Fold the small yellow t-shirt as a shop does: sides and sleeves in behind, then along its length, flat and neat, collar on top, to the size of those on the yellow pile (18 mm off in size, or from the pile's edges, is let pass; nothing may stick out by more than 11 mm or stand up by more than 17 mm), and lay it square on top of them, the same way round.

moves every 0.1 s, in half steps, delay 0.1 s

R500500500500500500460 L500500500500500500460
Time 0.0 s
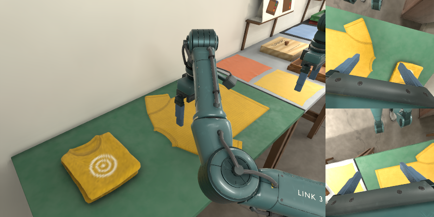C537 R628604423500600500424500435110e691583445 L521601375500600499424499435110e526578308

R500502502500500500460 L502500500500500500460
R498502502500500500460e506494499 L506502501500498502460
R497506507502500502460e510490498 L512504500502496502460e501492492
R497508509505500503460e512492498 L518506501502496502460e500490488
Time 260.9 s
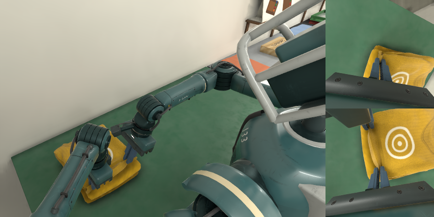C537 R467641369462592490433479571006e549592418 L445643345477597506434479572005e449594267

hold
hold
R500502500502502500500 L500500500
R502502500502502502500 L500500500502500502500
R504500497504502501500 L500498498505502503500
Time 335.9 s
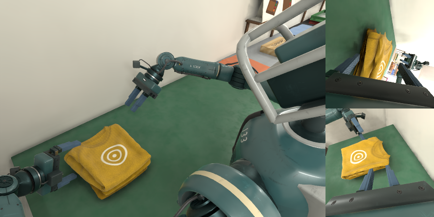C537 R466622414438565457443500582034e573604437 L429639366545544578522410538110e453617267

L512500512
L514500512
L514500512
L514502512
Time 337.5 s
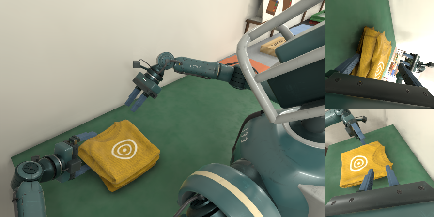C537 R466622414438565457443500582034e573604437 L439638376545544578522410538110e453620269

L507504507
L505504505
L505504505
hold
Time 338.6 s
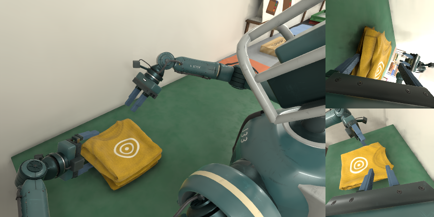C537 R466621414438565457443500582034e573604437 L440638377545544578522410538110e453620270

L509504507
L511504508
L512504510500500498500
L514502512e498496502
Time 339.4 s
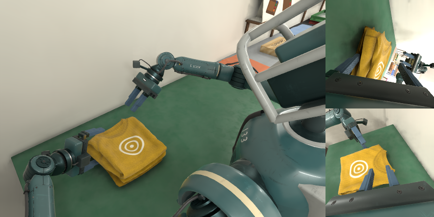C537 R466622414438565457443500582034e573604437 L444638380545544578522410538110e453620270

L509504509
L509502509
L507502507
hold
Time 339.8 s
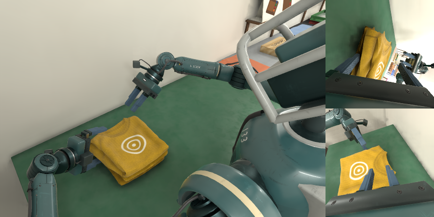C537 R466622414438565457443500582034e573604437 L446638381545544578522410538110e453620271

hold
L498502498
L491502495
L486502490
L482500489
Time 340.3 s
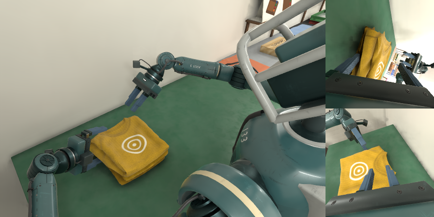C537 R466622414438565457443500582034e573604437 L445639381545544578522410538110e453620271

L480498487
L478498487
L478498487
L480498491498502502500
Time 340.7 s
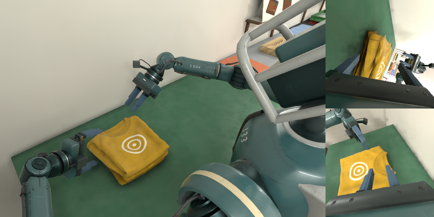C537 R466622414438565457443500582034e573604437 L441638378545544578522410538110e453620270

L485496494494504503500
L488498498492506503500
L488498500494506503500
L490498500496504503500
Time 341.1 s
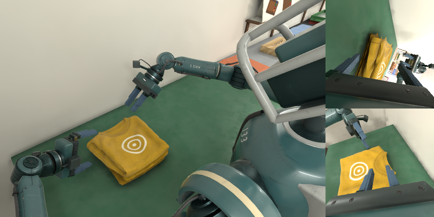C537 R466622414438565457443500582034e573604437 L437638377547548574525412541110e452620274

L494496499496502503500
L496498501
L498500500498502502500
L498500500
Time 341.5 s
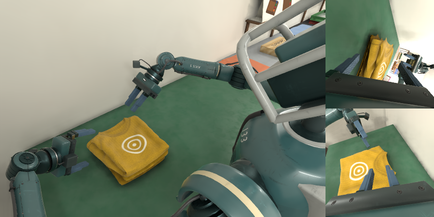C537 R466622414438565457443500582034e573604437 L436637377547550573526413542110e451619275

L498500500500500500500
L500500500
hold
L500500500500500500494
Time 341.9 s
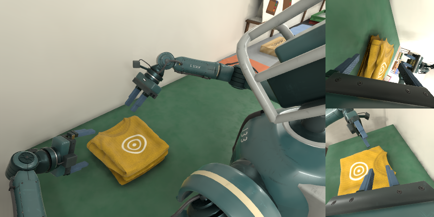C537 R466622414438565457443500582034e573604437 L436637377547550573527413542110e451619275

L500500500
L500500500500500500494
L500498500500500500494
L498498500498502500494
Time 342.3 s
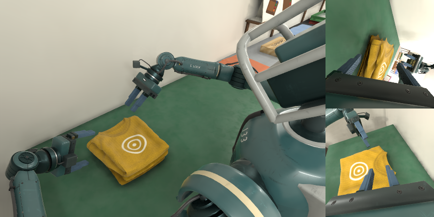C537 R466622414438565457443500582034e573604437 L436637377547550572527413542098e451619275

L498498500498502500494
L500498500498502502494
L500498498498502502494
L500496498498502502494
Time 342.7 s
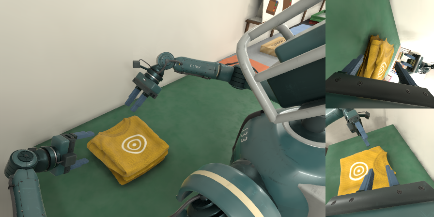C537 R466622414438565457443500582034e573604437 L436637377548551571528414543086e451619276

L500496500498502500494
L500496500498504502494
L500498500498504502494
L500498500498502502494
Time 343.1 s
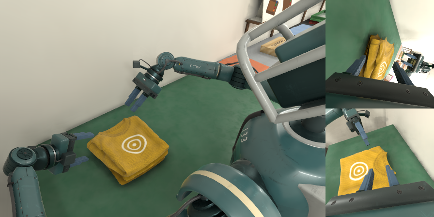C537 R466622414438565457443500582034e573604437 L435636377549553569530415543074e450618277

L500496502498502500494
L502496502496504501494
L503498504496504503494
L503498506498502502494
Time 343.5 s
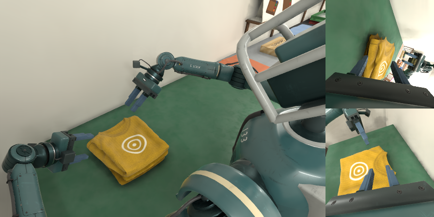C537 R466622414438565457443500582034e573604437 L436635377550555567533417544062e450618279

L505500505500502500494
L505500505498502500494
L505500505498502502494
L505500505498500502494
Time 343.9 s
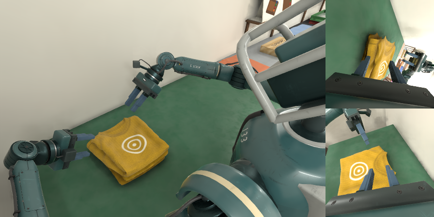C537 R466622414438565457443500582034e573604437 L436635378550556566534417545050e449618280

L505500505500500500494
L505500505500502500494
L505500503498502500494
L503502504498502500494
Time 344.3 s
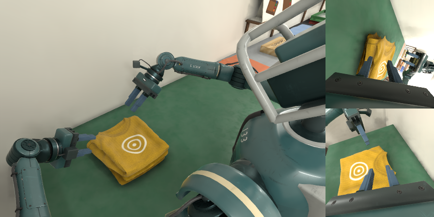C537 R466622414438565457443500582034e573604437 L438635379551557565535418545038e449618281

L503502504500500500494
L503500504500500502495
hold
hold
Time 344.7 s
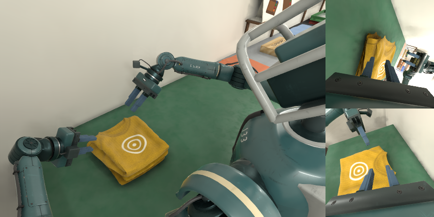C537 R466622414438565457443500582034e573604437 L438635380550557565535418545031e449618282

hold
L500502500
hold
L500502502
L502504502
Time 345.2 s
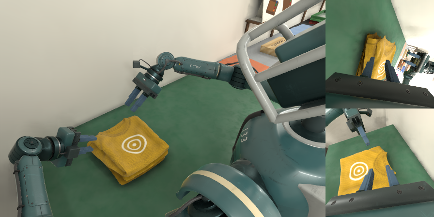C537 R466622414438565457443500582034e573604437 L438636380550557565535418545031e449618282

L502504502
L502506502
L503506504
L505508503
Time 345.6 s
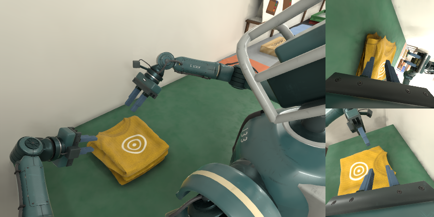C537 R466622414438565457443500582034e573604437 L439637381550557565535418545031e449619282

L505508503
L505510503500500498500
L505510505
L505510505
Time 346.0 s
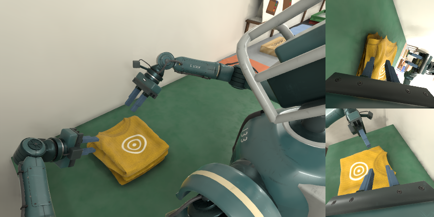C537 R466622414438565457443500582034e573604437 L440639381551557565535418545031e450620282

L507510505
L507508505e498496500
L507504507
L507500509
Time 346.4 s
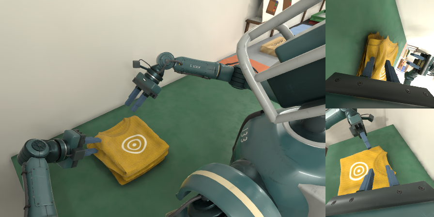C537 R466622414438565457443500582034e573604437 L441640382551557564535418545031e450620282

L509500509
L509498509
L509498507
L507498507
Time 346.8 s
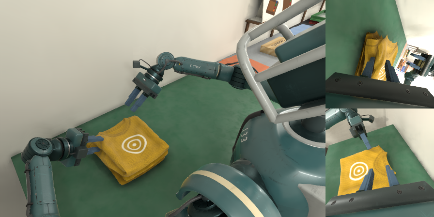C537 R466622414438565457443500582034e573604437 L443640384551557565535418545031e450620283

L507500505
L507500505
L505500505
L503500504
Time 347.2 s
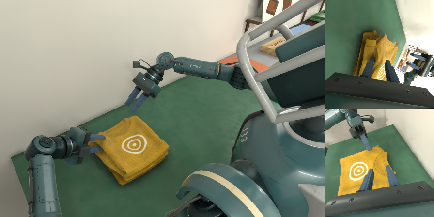C537 R466622414438565457443500582034e573604437 L444640385551557565535418545031e450620284

hold
L502500502
hold
L500500500
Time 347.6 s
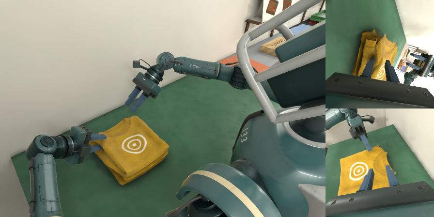C537 R466622414438565457443500582034e573604437 L445640386551557565535418545031e450620284

hold
hold
L500502500498500502494
L498504498
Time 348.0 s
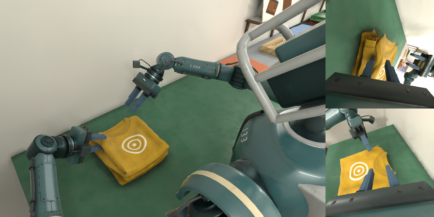C537 R466622414438565457443500582034e573604437 L445640386551557565535418545030e450620284

L498504498500500500494
L497504496
L500504498500500500494
L500504498
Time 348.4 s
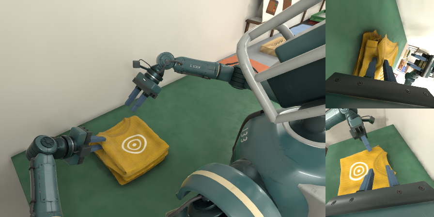C537 R466622414438565457443500582034e573604437 L444641385550558564535418546016e450620284

L500506498500500500495
hold
L498502498500500500497
L500502498
